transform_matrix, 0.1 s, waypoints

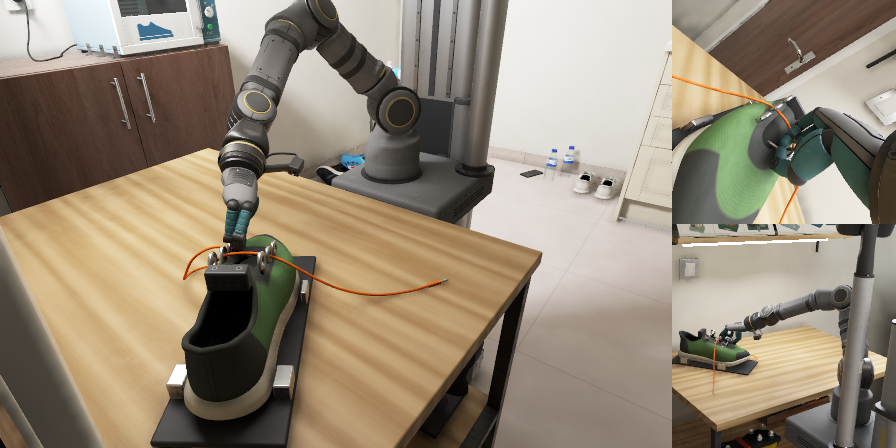R 620 127 891, 40 12 -91, 64 68 37, 0, tips 15 32 90, 16 46 91, 5 38 53. Base. Camera 893 537 1193, -66 -57 -48, -64 77 -4
matrix: -0.658 0.637 0.401 0.620 0.727 0.677 0.117 0.127 -0.197 0.369 -0.908 0.891; gripper: 0.000; thumb: 0.015 0.032 0.090; index: 0.016 0.046 0.091; middle: 0.005 0.038 0.053
base: 0.000 0.000 0.000

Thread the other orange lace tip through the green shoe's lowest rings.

matrix: -0.637 0.708 0.304 0.616 0.770 0.595 0.229 0.133 -0.019 0.381 -0.925 0.892; gripper: 0.001; thumb: 0.015 0.035 0.088; index: 0.017 0.042 0.089; middle: 0.005 0.037 0.053
base: 0.000 0.000 0.001
